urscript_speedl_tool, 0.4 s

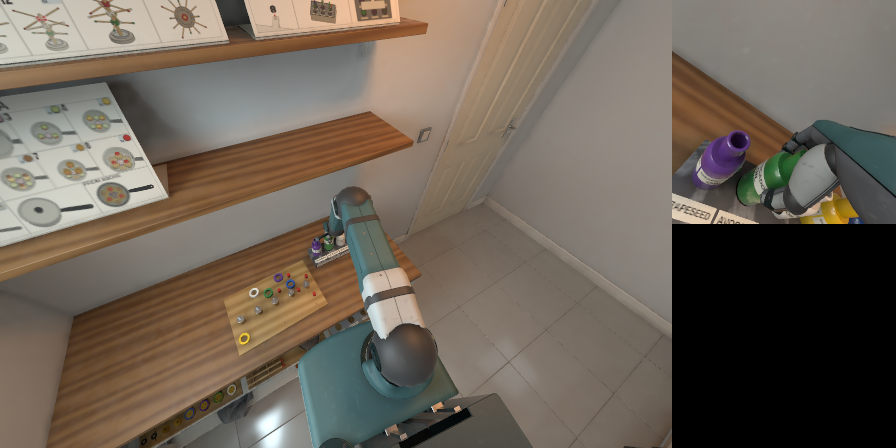R -39 931 704, 0 100 0, -24 0 97, 43, tips 16 17 124, 22 75 126, 4 74 126. Base. Camera 1059, 0 76 65, 100 0 0

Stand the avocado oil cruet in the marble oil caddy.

speedl(in_tool([-0.001, 0.000, 0.055, 0.00, 0.00, 0.00]), a=5)
rq_move(180)
set_thumb([0.000, 0.000, 0.000])
set_index([0.000, 0.000, 0.000])
set_middle([0.000, 0.000, 0.000])
set_base([0.000, 0.000, 0.000])
